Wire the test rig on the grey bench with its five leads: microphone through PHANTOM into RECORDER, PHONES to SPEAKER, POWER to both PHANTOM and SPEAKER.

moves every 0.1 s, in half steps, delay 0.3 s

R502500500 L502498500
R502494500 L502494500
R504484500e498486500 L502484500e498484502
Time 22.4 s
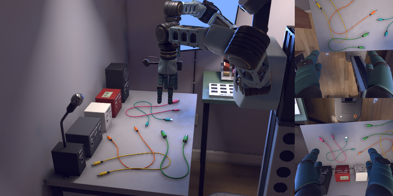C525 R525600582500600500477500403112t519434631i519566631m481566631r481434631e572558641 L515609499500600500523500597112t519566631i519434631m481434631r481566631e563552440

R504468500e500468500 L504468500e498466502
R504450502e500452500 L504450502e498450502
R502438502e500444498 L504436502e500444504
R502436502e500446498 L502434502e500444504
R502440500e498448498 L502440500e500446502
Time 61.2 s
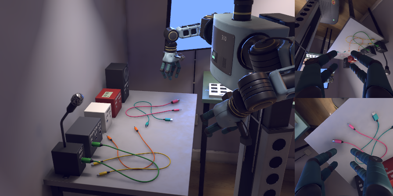C525 R526639626500600500419500442031t519476631i519523631m481524631r481476631e601572633 L544606433478574563405500468031t519524631i519477631m481477631r481524631e629547409

R504544500500616500500e489490507
R504546502500616500500e487496507
R504546502502614500500e487494509
R506550503502610500500e483498508
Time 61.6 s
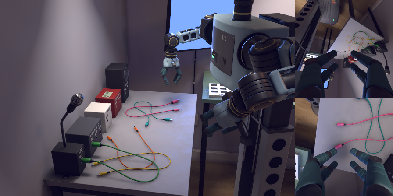C525 R527646626500600500400500496031t519476631i519523631m481524631r481476631e600572634 L544606433478574563405500468031t519524631i519477631m481477631r481524631e629547409

R506560503500596500500e475492513
R504570500500576500500e468496517
R502564500500548500500e468502515
R502550500500526500500
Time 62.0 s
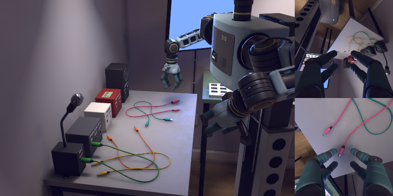C525 R528655626500600500424500565031t519476631i519523631m481524631r481476631e596571636 L544606433478574563405500468031t519524631i519477631m481477631r481524631e629547409

R500528500
hold
hold
hold
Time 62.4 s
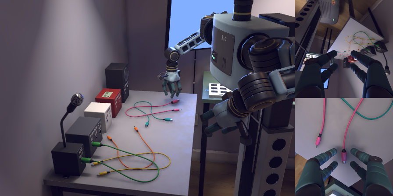C525 R528665626501600500445500583031t519476631i519523631m481524631r481476631e592571638 L544606433478574563405500468031t519524631i519477631m481477631r481524631e629547409

R500504500500496502500
R500510500
R500522500500496500500e483494508
R500532500e464488514
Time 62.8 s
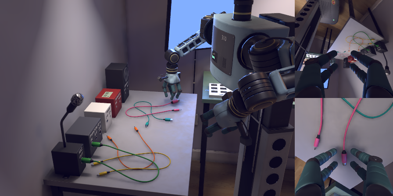C525 R528666626500600500446500584031t519476631i519523631m481524631r481476631e592571638 L544606433478574563405500468031t519524631i519477631m481477631r481524631e629547409

R500540500e456484518
R500540500e448484517
R500532500e458484514
R500522500e469490509
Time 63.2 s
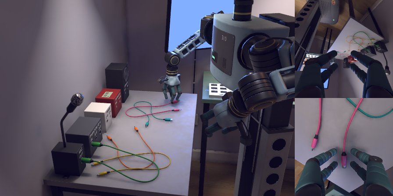C525 R528671626500600500444500583031t519476631i519523631m481524631r481476631e587570640 L544606433478574563405500468031t519524631i519477631m481477631r481524631e629547409

Re481496504
hold
hold
R502500500
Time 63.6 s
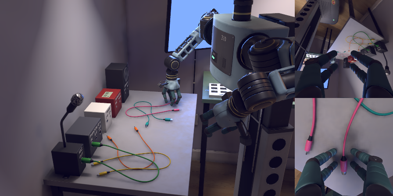C525 R528676626500600500444500583031t519476631i519523631m481524631r481476631e581568642 L544606433478574563405500468031t519524631i519477631m481477631r481524631e629547409

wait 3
R500502500t500505500i500494500m500495500r500505500
Re488494503
Rt500505500m500495500r500505500
Rt500506500i500494500m500495500r500505500
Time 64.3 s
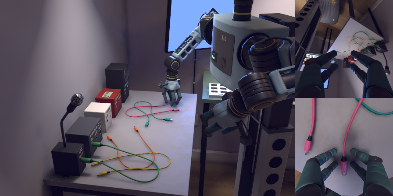C525 R528676626500600500444500583030t519477631i519523631m481523631r481477631e581568642 L544606433478574563405500468031t519524631i519477631m481477631r481524631e629547409

Rt500505500i500494500m500495500r500505500
Rt500506500i500494500m500495500r500505500
Rt500506500i500494500m500495500r500505500
Rt500506500i500494500m500500499r500500499
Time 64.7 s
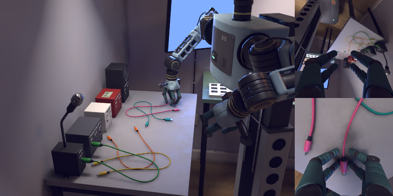C525 R528676626500600500444500583018t519483631i519518631m481518631r481482631e579567642 L544606433478574563405500468031t519524631i519477631m481477631r481524631e629547409

Rt500506500i500494500
Rt500506500i500494500
Rt500506500i500494500r500501500
Rt500507499i500493499r500499500
